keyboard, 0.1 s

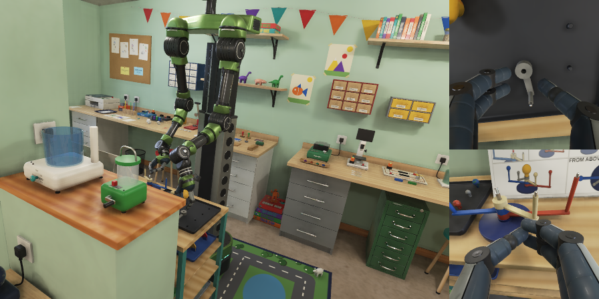R -358 614 1455, -31 37 -87, -94 0 34, 0, tips 0 -3 144, 12 5 146, -12 5 146. L -122 622 1118, -4 100 3, 72 5 -69, 33, tips 0 26 145, 12 -25 147, -12 -25 147. Base. Camera 1443, 3 29 96, 99 -11 0

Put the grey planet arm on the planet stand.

L> f7 x1
